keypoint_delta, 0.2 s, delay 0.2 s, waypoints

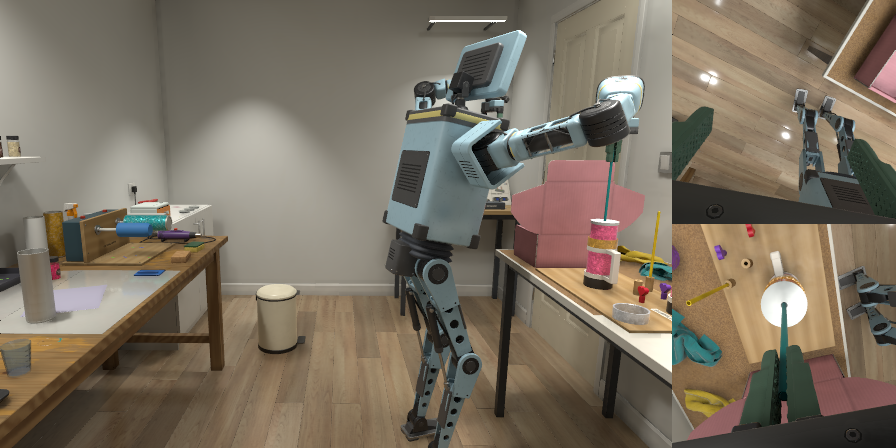R 860 48 1390, 0 100 0, -100 0 2, 7. L 714 -64 2084, 0 100 0, 24 0 -97, 110. Base. Camera 472, 0 18 98, 100 0 0

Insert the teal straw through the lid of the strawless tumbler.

R500620499493500502507500502 L501500500501501501500500501 B500500500
